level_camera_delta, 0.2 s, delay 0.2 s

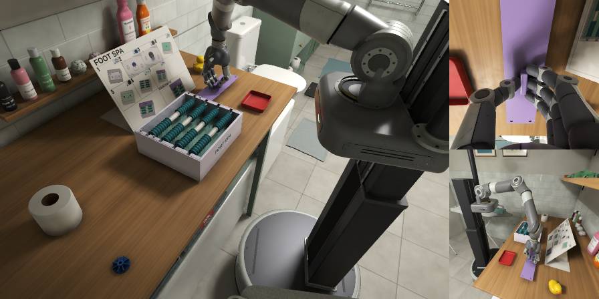R 0 672 1148, -2 100 0, -87 -2 49, 8, tips 0 -17 176, 30 12 178, 0 14 178, -30 13 178. Base. Camera 731, 4 69 72, 100 -6 0

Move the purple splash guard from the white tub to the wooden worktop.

R499510499501500501492t500517493i500492497m500490496r500492496 B500500500
